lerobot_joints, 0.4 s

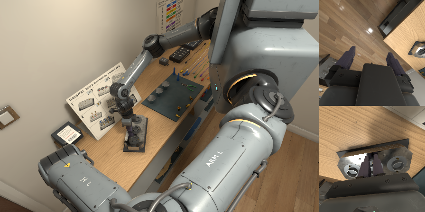R joints 63 16 -100 70 -64 -19 -40, 466 -85 62, 1 0 -100, 3 -100 0, 13. L joints 106 54 -127 98 -65 6 132, 481 374 269, 0 0 -100, 0 -100 0, 94. Torso joints 767. Base. Camera 249 529 951, 5 -67 -74, -100 -7 0
{"right_j1.pos": 62.8, "right_j2.pos": 15.6, "right_j3.pos": -100.1, "right_j4.pos": 69.6, "right_j5.pos": -64.0, "right_j6.pos": -18.7, "right_j7.pos": -39.8, "right_grip.pos": 14, "left_j1.pos": 105.8, "left_j2.pos": 54.3, "left_j3.pos": -126.9, "left_j4.pos": 97.8, "left_j5.pos": -65.1, "left_j6.pos": 5.9, "left_j7.pos": 131.8, "left_grip.pos": 100, "t1.pos": 767.1, "forward.pos": 0.0, "left.pos": 0.0, "turn_left.pos": 0.0}

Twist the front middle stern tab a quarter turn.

{"right_j1.pos": 63.0, "right_j2.pos": 17.5, "right_j3.pos": -97.7, "right_j4.pos": 74.7, "right_j5.pos": -67.5, "right_j6.pos": -20.5, "right_j7.pos": -31.6, "right_grip.pos": 14, "left_j1.pos": 105.8, "left_j2.pos": 54.3, "left_j3.pos": -126.9, "left_j4.pos": 97.8, "left_j5.pos": -65.1, "left_j6.pos": 5.9, "left_j7.pos": 131.8, "left_grip.pos": 100, "t1.pos": 767.1, "forward.pos": 0.1, "left.pos": 0.1, "turn_left.pos": 0.0}
